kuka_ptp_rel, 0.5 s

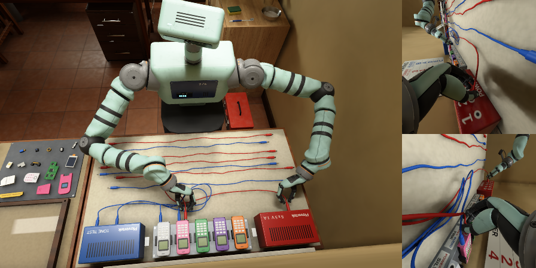R joints 57 48 -47 113 64 -59 -17, 548 -59 49, 68 0 -73, 0 100 0, 12, tips 12 28 105, 20 52 106, 5 52 105. L joints 35 84 -33 102 128 -40 -90, 548 337 49, 68 0 -73, 0 100 0, 13, tips 13 -26 104, 20 -52 105, 5 -52 105. Torso joints 201. Base. Camera 725 -45 892, -51 7 -86, 8 100 4

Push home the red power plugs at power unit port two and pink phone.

R: PTP_REL {A1 -0.12, A2 -0.12, A3 -0.06, A4 -0.05, A5 -0.22, A6 0.07, A7 -0.01}
R: GRIP(0.0)
R: SET_thumb({thumb_x 0.1, thumb_y 3.6, thumb_z -0.1})
R: SET_index({index_x -0.2, index_y -9.9, index_z -0.8})
R: SET_middle({middle_x 0.0, middle_y -1.5, middle_z 0.3})
L: PTP_REL {A1 -0.09, A2 -0.27, A3 -0.01, A4 -0.25, A5 -0.05, A6 -0.04, A7 -0.22}
L: GRIP(0.3)
L: SET_thumb({thumb_x 0.2, thumb_y -5.1, thumb_z 0.1})
L: SET_index({index_x -0.2, index_y 6.1, index_z 0.6})
L: SET_middle({middle_x 0.0, middle_y 5.8, middle_z 0.1})
